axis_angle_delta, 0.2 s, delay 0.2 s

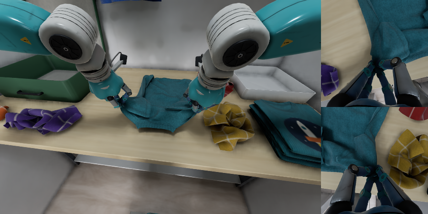R 432 -81 903, 32 1 -95, -57 -80 -20, 5, tips 0 -12 119, 11 0 129, 0 6 128, -2 0 126. L 440 171 902, 31 -2 -95, 38 -92 14, 3, tips 0 12 118, 5 0 127, 0 -4 127, -5 0 122. Base. Head 5 42. Camera 160 7 1145, 74 7 -67, 9 -100 0

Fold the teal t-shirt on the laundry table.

right position: -4.2 0.2 -3.3; rotation: -0.10 1.00 -0.01 6.1; gripper: 0.0; thumb: 0.0 1.7 -1.2; index: -5.3 0.0 -4.7; middle: 0.0 -4.9 -4.5; ring: 4.2 0.0 -4.1
left position: -4.2 0.1 -3.4; rotation: 0.12 0.99 0.00 5.9; gripper: 0.0; thumb: 0.0 -1.6 -1.1; index: -4.7 0.0 -4.3; middle: 0.0 4.7 -4.3; ring: 3.5 0.0 -3.4
base: 0.0 0.0 0.0
head: -0.1 -0.1
